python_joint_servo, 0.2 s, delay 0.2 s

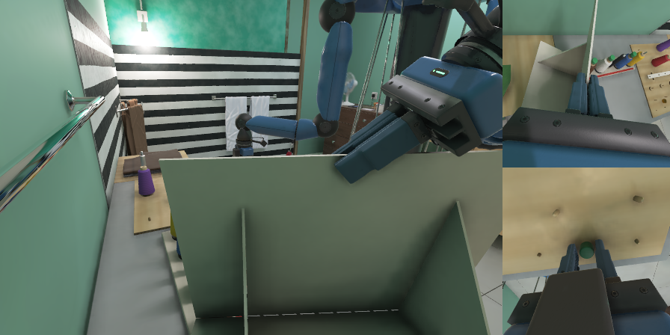R joints 62 -7 101 0 -94 -40, 227 -495 25, 0 -1 -100, -38 -92 1, 29. L joints 5 39 85 40 -95 147, 710 133 353, 41 -60 -69, -70 -69 18, 7. Torso joints 760. Base. Camera 967 227 443, -69 -63 -36, -68 73 2
right.servo_j([1.086, -0.118, 1.768, -0.004, -1.644, -0.694])
right.gripper.move(0.029)
left.servo_j([0.095, 0.673, 1.479, 0.694, -1.653, 2.571])
left.gripper.move(0.007)
torso.move(0.760)
base.move(0.000, 0.000, 0.000)

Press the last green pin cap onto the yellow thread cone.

right.servo_j([1.086, -0.118, 1.787, -0.004, -1.662, -0.694])
right.gripper.move(0.000)
left.servo_j([0.095, 0.672, 1.482, 0.694, -1.655, 2.572])
left.gripper.move(0.000)
